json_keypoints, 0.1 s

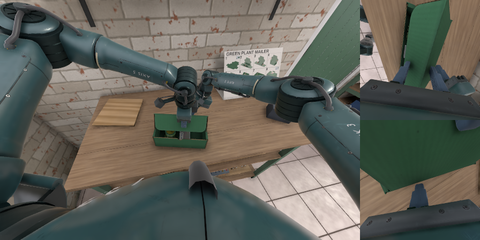R 568 9 81, -9 30 -95, -7 95 31, 0. L 449 40 162, 25 2 -97, 97 7 25, 51. Base. Head 8 48. Camera 107 11 533, 66 9 -74, 13 -99 0
{"right": {"points": [578.7, -26.8, 194.7, 568.4, -0.1, 77.8, 567.0, 18.8, 83.9]}, "left": {"points": [419.4, 37.1, 278.2, 483.6, 41.8, 170.9, 415.2, 37.2, 153.2]}, "base": [0.0, 0.0, 0.000], "head": [0.135, 0.835]}

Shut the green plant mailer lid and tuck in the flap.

{"right": {"points": [573.3, -19.5, 191.8, 563.3, 7.2, 74.8, 562.0, 26.2, 80.9]}, "left": {"points": [409.3, 36.2, 261.0, 481.0, 40.6, 159.8, 421.6, 37.1, 137.5]}, "base": [-0.1, 0.2, 0.000]}
